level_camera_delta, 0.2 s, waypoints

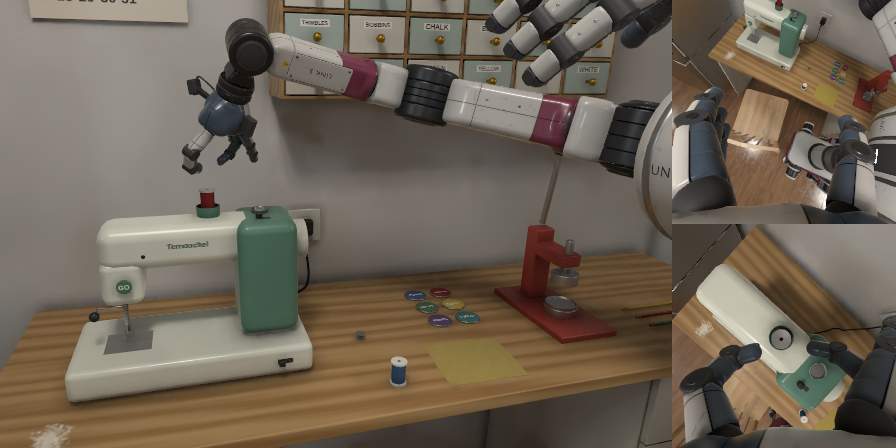R -227 186 931, -39 88 27, 47 -6 88, 47, tips 0 -33 129, 23 102 129, 0 32 130, -23 102 129. L 183 -21 403, -39 68 62, 80 -8 59, 126, tips 0 76 145, 23 -74 147, 0 -74 147, -23 -74 147. Camera 555, 0 30 96, 100 -1 0

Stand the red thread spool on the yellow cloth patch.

R499506501500500500499t500500500i500500500m500499500r500500500 L500500500500500500500
